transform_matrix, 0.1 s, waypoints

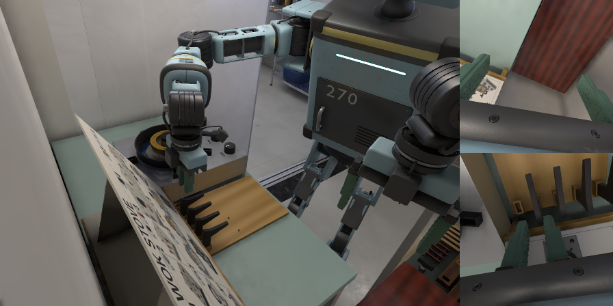R 561 -210 934, 2 -1 -100, 24 97 0, 20. L 520 193 1098, 0 0 -100, 0 100 0, 110. Base. Camera 912 192 1426, -64 -50 -59, -66 75 8
right matrix: -0.970 0.244 0.021 0.561 0.244 0.970 -0.007 -0.210 -0.022 -0.001 -1.000 0.934; gripper: 0.020
left matrix: -1.000 0.000 -0.001 0.520 0.000 1.000 0.000 0.193 0.001 0.000 -1.000 1.098; gripper: 0.110
base: 0.000 0.000 0.000

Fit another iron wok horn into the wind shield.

right matrix: -0.972 0.235 0.023 0.563 0.235 0.972 -0.005 -0.210 -0.023 0.001 -1.000 0.918
left matrix: -1.000 0.000 0.000 0.520 0.000 1.000 0.000 0.192 0.000 0.000 -1.000 1.097
base: -0.001 0.000 0.000
